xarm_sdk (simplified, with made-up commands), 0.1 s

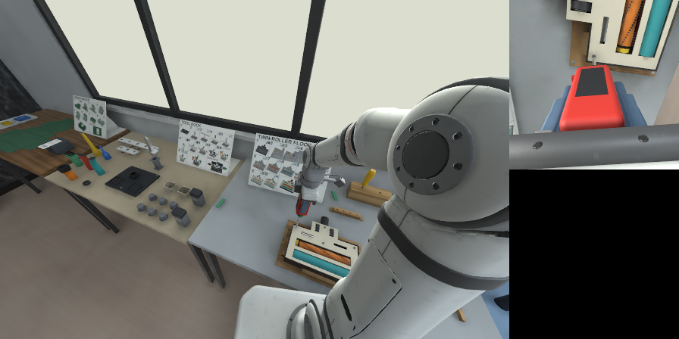R 417 28 215, 0 0 -100, -100 4 0, 42. Base. Camera 7 160 735, 74 9 -66, 12 -99 0
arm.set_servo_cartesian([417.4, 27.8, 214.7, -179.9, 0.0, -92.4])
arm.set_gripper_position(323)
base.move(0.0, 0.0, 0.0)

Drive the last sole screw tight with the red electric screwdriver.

arm.set_servo_cartesian([417.5, 27.8, 206.5, -179.8, 0.0, -92.5])
arm.set_gripper_position(247)
